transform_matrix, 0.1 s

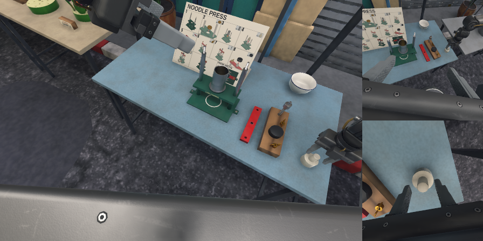R 360 -494 68, 0 0 -100, -63 -78 0, 50. L 401 40 512, 38 -67 -64, -86 -50 1, 110. Base. Camera 118 4 670, 52 3 -85, 6 -100 0
right matrix: 0.776 -0.631 0.004 0.360 -0.631 -0.776 -0.002 -0.494 0.005 -0.001 -1.000 0.068; gripper: 0.050
left matrix: 0.332 -0.865 0.376 0.401 -0.550 -0.502 -0.667 0.040 0.766 0.015 -0.643 0.512; gripper: 0.110
base: 0.000 0.000 0.000

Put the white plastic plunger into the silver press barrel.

right matrix: 0.776 -0.631 0.004 0.360 -0.631 -0.776 -0.002 -0.494 0.004 -0.001 -1.000 0.068; gripper: 0.010
left matrix: 0.332 -0.865 0.377 0.402 -0.550 -0.502 -0.667 0.041 0.766 0.015 -0.643 0.512
